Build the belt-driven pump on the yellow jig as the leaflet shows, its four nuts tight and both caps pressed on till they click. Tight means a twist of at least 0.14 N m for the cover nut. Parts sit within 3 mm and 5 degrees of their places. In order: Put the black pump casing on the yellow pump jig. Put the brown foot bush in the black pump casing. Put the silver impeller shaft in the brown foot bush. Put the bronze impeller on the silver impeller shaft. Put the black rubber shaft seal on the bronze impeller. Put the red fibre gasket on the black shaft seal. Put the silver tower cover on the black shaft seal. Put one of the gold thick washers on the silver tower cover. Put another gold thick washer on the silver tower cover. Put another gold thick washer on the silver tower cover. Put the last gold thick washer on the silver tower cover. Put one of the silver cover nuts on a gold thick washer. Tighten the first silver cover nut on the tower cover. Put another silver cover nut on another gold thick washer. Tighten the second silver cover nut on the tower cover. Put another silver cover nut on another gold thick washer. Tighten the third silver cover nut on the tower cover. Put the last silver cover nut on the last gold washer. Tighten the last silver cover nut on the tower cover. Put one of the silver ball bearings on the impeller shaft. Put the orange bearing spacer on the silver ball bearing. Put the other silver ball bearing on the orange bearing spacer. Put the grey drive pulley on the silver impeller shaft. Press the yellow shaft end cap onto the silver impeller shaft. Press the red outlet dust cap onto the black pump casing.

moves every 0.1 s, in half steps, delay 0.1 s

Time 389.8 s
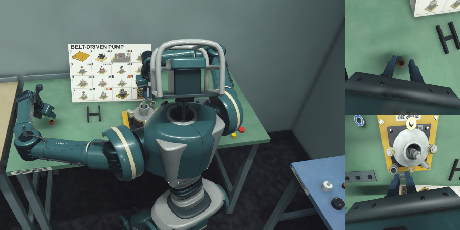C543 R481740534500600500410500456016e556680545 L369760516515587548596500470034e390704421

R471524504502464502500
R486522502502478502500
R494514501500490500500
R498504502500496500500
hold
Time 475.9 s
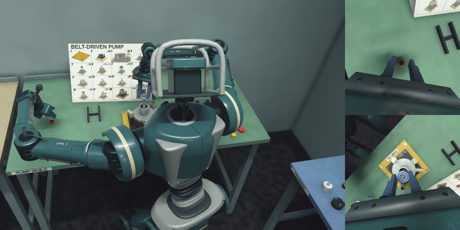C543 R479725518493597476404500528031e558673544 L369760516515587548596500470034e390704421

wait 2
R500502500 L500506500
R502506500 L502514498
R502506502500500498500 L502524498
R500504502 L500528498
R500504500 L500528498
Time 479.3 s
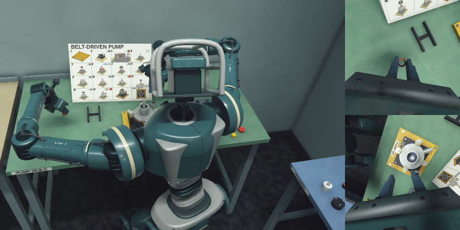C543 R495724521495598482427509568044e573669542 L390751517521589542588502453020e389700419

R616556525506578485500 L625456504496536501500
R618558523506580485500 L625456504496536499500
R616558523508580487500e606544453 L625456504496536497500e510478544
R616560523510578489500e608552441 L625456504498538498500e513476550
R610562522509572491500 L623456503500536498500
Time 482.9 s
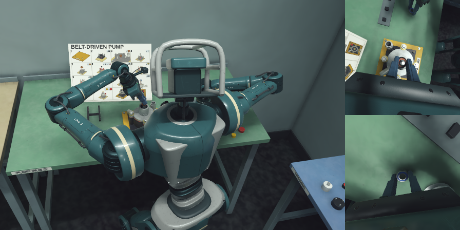C543 R550770532500600500553500585031e621695519 L481734520549587511522500402020e406694457

L500518500
L500514500
L500510500500500500511
hold
hold
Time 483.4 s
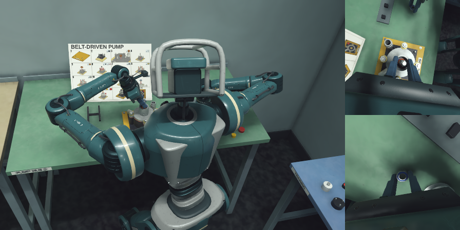C543 R550770532500600500553500585031e621695519 L481738520549587511522500402030e406696457

hold
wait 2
R500490500 L500490500
R498476500 L498476498
R488456496 L491452493
R473442494 L476438486500500500540
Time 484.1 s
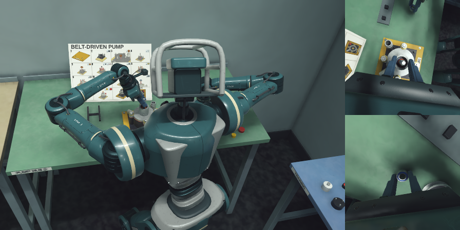C543 R550767532500600500553500585031e622695519 L481736520549587511522500402031e406695457

R445432490 L444448470500500500540
R417430486500500500500 L412470451498498502540
R402434482e409458574 L393496442495488505534
R398438481e404454567 L389512442492476511500
R398442481 L389520440490468517500
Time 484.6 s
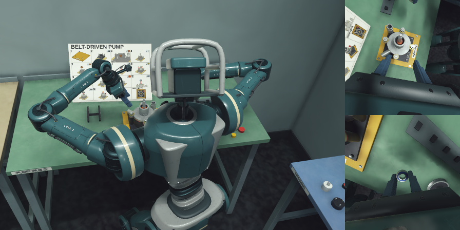C543 R531749528501600500553499585031e608687531 L461726509545588513528499404064e397691443

R398442481500500502500 L389520442487462518500e470486411
R398442479 L389520442489460519500e477488410
R398442481 L393520444492462517500e483492411
R398442481 L408518450494470513500e489502424
R398444481 L425514461496476512500e494504441
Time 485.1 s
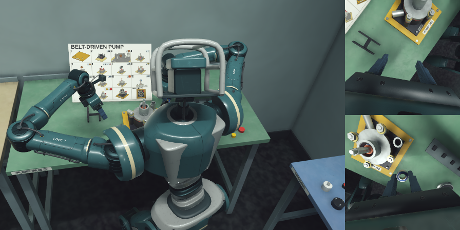C543 R504733523501600500553499585031e579674542 L432732494526595517559498419075e389689418

R408454483 L445510472497484508500e498504459
R417464484 L460506480497490506500e499498467
R435482489 L479504489e500500486
R453500491 L494500497500498502500
R472510496
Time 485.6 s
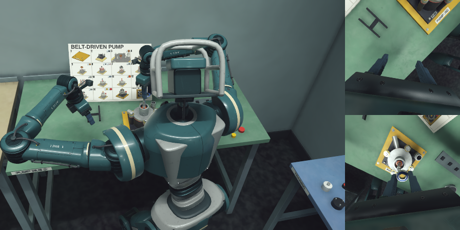C543 R483724519501600500553499585031e555666541 L421734488519597517567500426075e388690407

R490510499
R500506500
hold
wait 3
R500502502
R500504502
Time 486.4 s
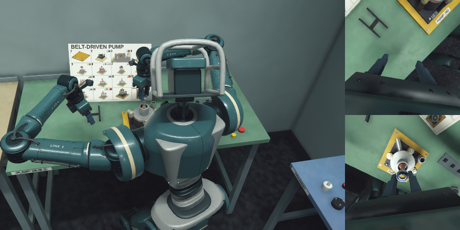C543 R480726519500600500553500585031e552667541 L421733488519597517568500426075e388690407

R500506500
R502504500
R502504500
R500508500
R498514500
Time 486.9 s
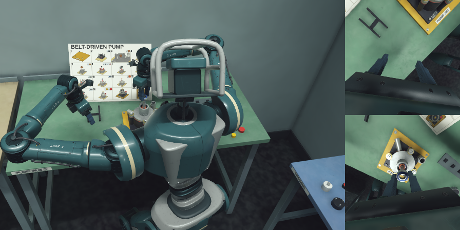C543 R480727519500600500553500585031e552667541 L421733488519597517568500426075e388690407

R500516500
R500520500
R500522500
R500524500
R500524500
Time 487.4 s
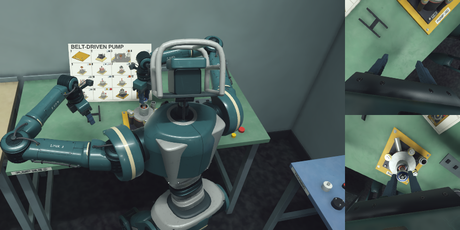C543 R480732519500600500553500585031e551669542 L421733488519597517568500426075e388690407

R500524500
R500524500
R500522500
R500518500
R500512500
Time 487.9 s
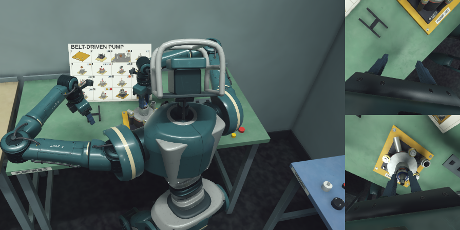C543 R480738519500600500553500585031e551672543 L421734488519597517568500426075e388690407

R500508500500500498510
R500504500
R500502500
hold
hold
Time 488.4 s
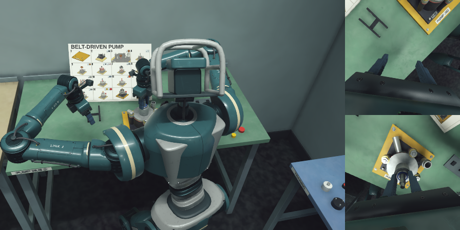C543 R480740519501600500553499585031e550673543 L421733488519597517568500426075e388690407

hold
hold
hold
R500490500
R502476500
R506450501
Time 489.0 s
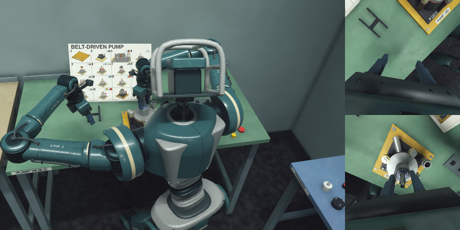C543 R480739519501600500553499585041e550673543 L421734488519597517568500426075e388690407

R516430502
R549428509e557466494
R585442516e592476495
R608474524e615502498
R616508525498502500500e622524495
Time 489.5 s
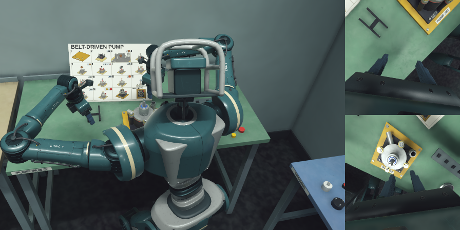C543 R490724521501600501553499585041e562666541 L421734488519597518568500426075e388690407

R618530525498514500500
R618538523500530500500
R620542523500542498500
R618544523500546498500
R618544523500550498500
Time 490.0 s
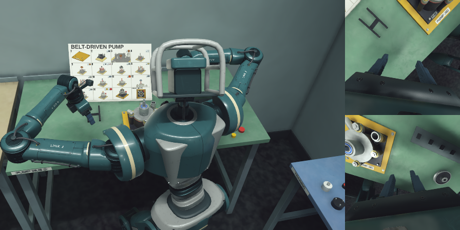C543 R524731528500600500571500570041e596676536 L421734488519597518568500426075e388690407

R618542523500554498500
R620542523500556498500
R618542523500554498500
R618544523500554498500
R616544523500552498500e560560393
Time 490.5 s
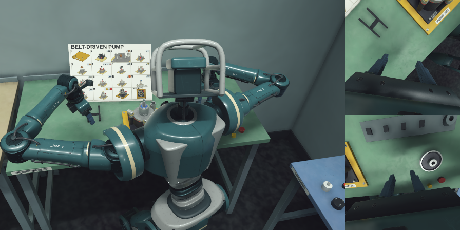C543 R555742534500600500596500528041e625694515 L421734488519597517568500426075e388690407

R604546521500544498500e542550407
R591546517500536498500e527538421
R569544514500528498500e516522444
R547538509500520498500e509514463
R527530506500512498500
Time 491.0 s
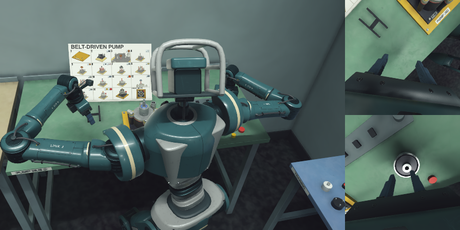C543 R577753539500600500600500496041e635706491 L421733488519597518568500426075e388690407

R512520504500506500500
hold
R500502500
hold
hold
R500506500
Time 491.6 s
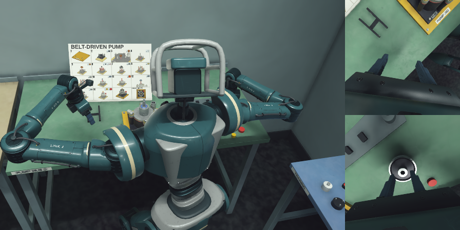C543 R580758539500600500599500490041e636706489 L421733488519597517568500426075e388690407

R500514500
R500522500
R500526500
R502526500
R502522500
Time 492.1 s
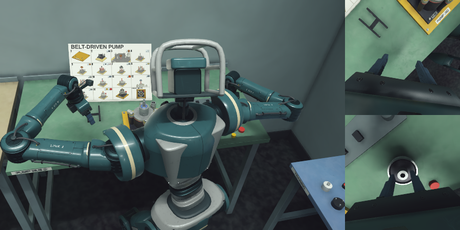C543 R580762539500600500600500490041e636706489 L421733488519597517568500426075e388690407

R500514500
R500508500
hold
hold
R500500500500500500479
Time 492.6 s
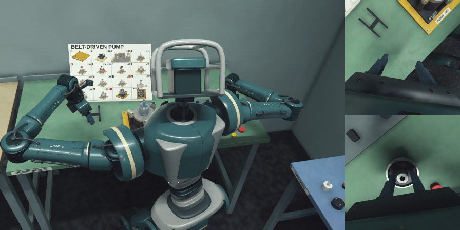C543 R581765539500600500599500490041e636705489 L421734488519597517568500426075e388690407

hold
hold
hold
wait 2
R500490500
R498476500
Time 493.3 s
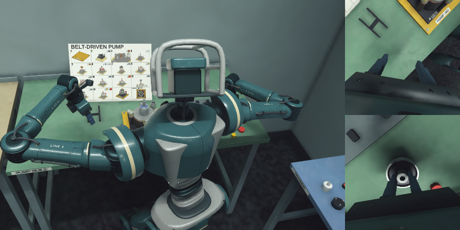C543 R581765539500600500600500490030e636705489 L421734488519597517568500426075e388690407

R482454497e499504508
R462438495e494500525
R433426488e486484555
R405426484e474466585
R390434480e461454602
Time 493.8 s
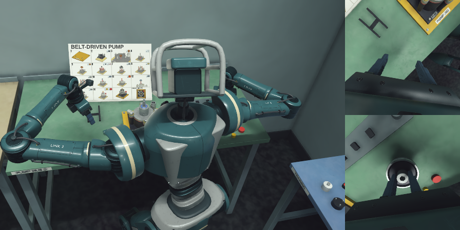C543 R576755538500600500599500490030e635704495 L421733488519597517568500426075e388690407

R386442480502498500500
R386444478502492500500
R384444477500486502500
R384444477500480502500
R384444477500478502500
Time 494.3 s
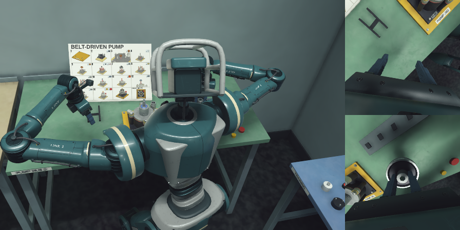C543 R547739533501600500600499494030e618689522 L421733488519597517568500426075e388690407

R382444477500476502500e386426564
R382444477500474502500e382428550
R382442477500472502500e380436535
R382444477500472502500e379448525
R384448479500474502500e379452513
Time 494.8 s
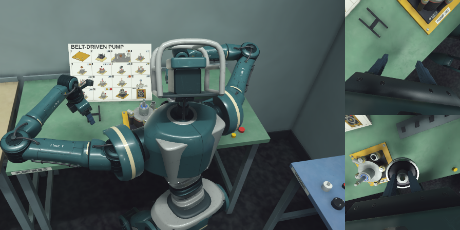C543 R514724526501600500598499518030e588670538 L421734488519597517568500426075e388690407

R384454477500476502500
R392468478500480502500
R406488482500482502500
R433512488502486502500
R460530494502492500500
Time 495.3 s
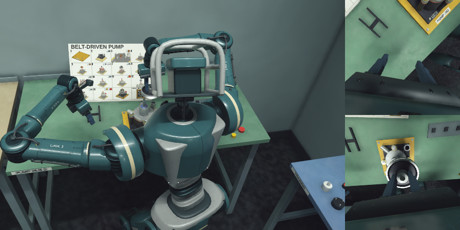C543 R485715520501600500592500538030e558662539 L421734488519597517568500426075e388690407

R482526499500496500500
R494514501
R500504500500498502500
hold
hold
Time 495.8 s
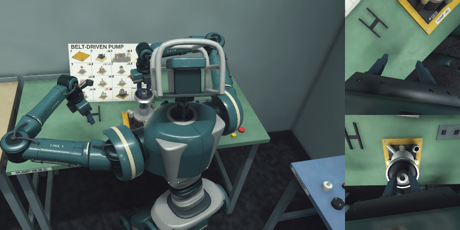C543 R480721519500600500591500542030e552664540 L421734488519597517568500426075e388690407

hold
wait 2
R500500502
R500502502500500498500
hold
R500500500
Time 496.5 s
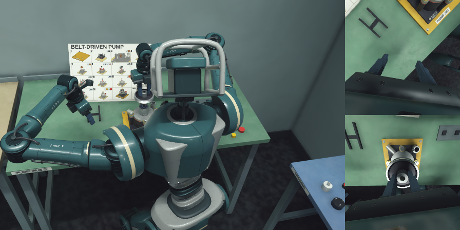C543 R480722519501600500590499543030e552665540 L421734488519597517568500426075e388690407

R500504500
R500508500
R500508498
R500506498
R500506500
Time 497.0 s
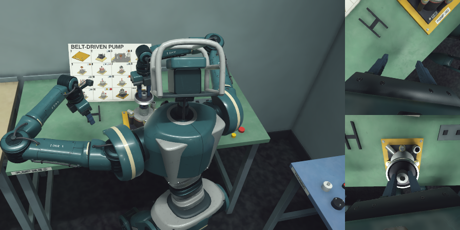C543 R480724519501600500590499543030e552665540 L421734488519597517568500426075e388690407

R502508500
R502508500
R500508500
R500508500
R500508500
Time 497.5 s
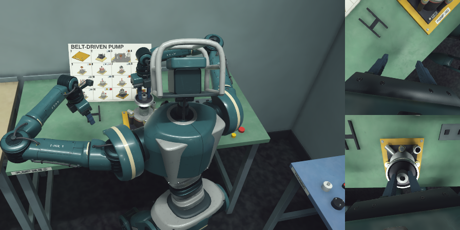C543 R480727519501600500590499543030e551667541 L421734488519597517568500426075e388690407

R500506500
R500506498
R500508498
R500508500
R500508500
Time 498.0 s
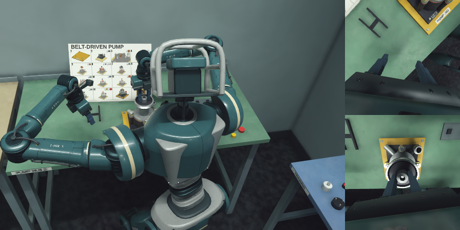C543 R480730519501600500590499543030e551668541 L421734488519597517568500426075e388690407

R500508500
R500508500
R500506500
R500506500
R500506500
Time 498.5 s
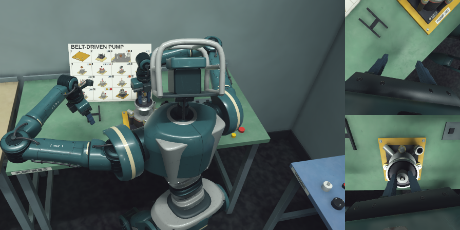C543 R480733519501600500590499543030e551670542 L421734488519597517568500426075e388690407

R500506500
R500506500500500500510
R500504500500500500508
hold
hold
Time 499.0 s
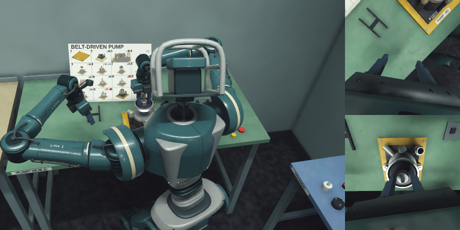C543 R480735519501600500590499543038e551670542 L421733488519597517568500426075e388690407

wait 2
R500490500
R500476500500498500500e503482494
R506456501500490500500
R520444503498478502495
R555456510495456505500
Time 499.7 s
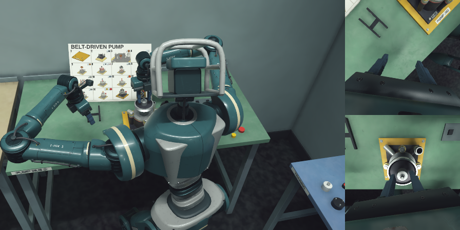C543 R480730519501600500589499545038e552668541 L421734488519597517568500426075e388690407

R591480517493436505500
R604504519493426507500
R598520518495424507500
R593530515497424510500
R591532515497426510500
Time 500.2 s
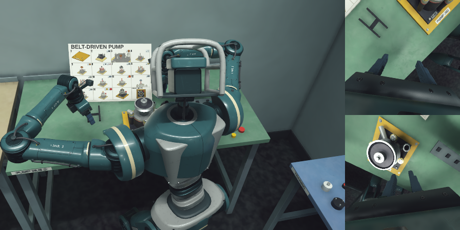C543 R499725523497600494557507582033e577674542 L421734488519597518568500426075e388690407

R589534511497426510500
R588534509496424512500
R587534502498424514500
R589534499500424514500
R590536493500426514500
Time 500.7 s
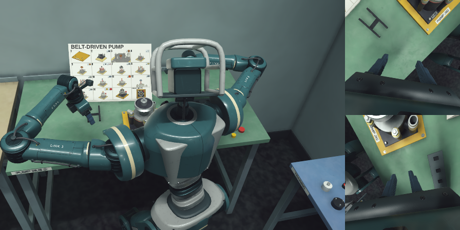C543 R525735526491599487484512598033e605687533 L421734488519597517568500426075e388690407

R592538489500426516500
R598538482500426516500
R605540475502430516500e581528384
R606542467502446512500e571530371
R605542460501464508500e558528365
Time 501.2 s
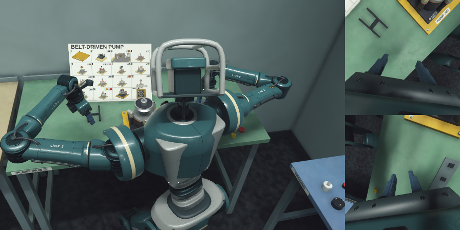C543 R550745522487597480425504566033e629695508 L421734488519597517568500426075e388690407

R605542456499482504500e545520355
R606542455e529512353
R595536459e513502370
R584532464e502498387
R569528471e497498411
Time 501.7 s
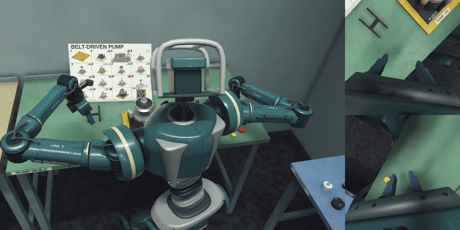C543 R575755512486596478415500553033e639700471 L421733488519597518568500426075e388690407

R552520477e493498438
R534512487
R519508493
hold
hold
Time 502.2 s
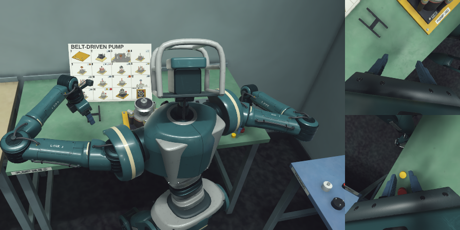C543 R590761506486597478415500553033e638699455 L421734488519597517568500426075e388690407

R500500500
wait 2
R500506500
R500514500
R500522502
R500526502
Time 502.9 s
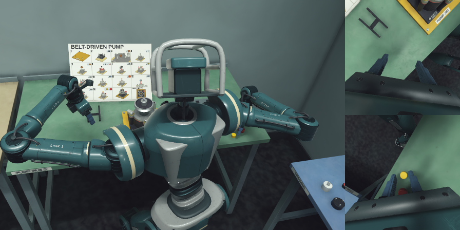C543 R590762506486597478415500553033e638699455 L421734488519597517568500426075e388690407

R500526500
R500522500
R500514500e500506502
R500508502e500508500
hold
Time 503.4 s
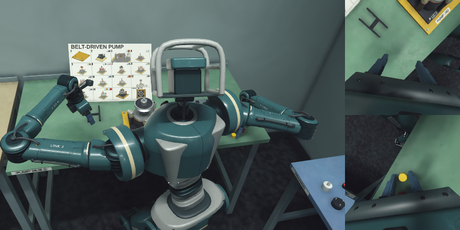C543 R590768506486597478415500553033e638700457 L421734488519597517568500426075e388690407

R500500500
R500500500500500500478
hold
hold
hold
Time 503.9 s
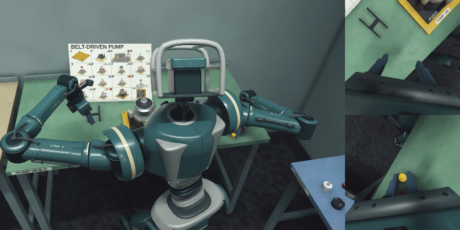C543 R590769506486597478416500554021e638700457 L421733488519597517568500426075e388690407

hold
hold
R500490500
R498476500
R485460506500496500500
R467448516500490500500e505502539
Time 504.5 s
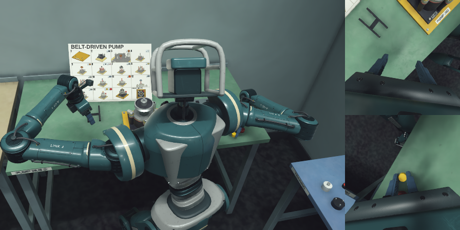C543 R590766506486597478415500553021e638700456 L421733488519597517568500426075e388690407

R437444529502482500500e506506582
R413446540502478500500e502502626
R400450546502474498500e492496654
R396456548502472500500e470492663
R394458547502470500500
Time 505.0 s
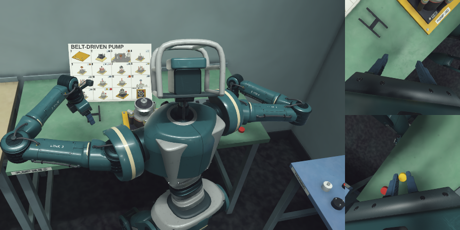C543 R573752514491597478408500539021e638700482 L421734488519597517568500426075e388690407

R395462543502470500500
R392462537502470502500
R389460530502468502500
R389460525502466500500
R388460518500466500500
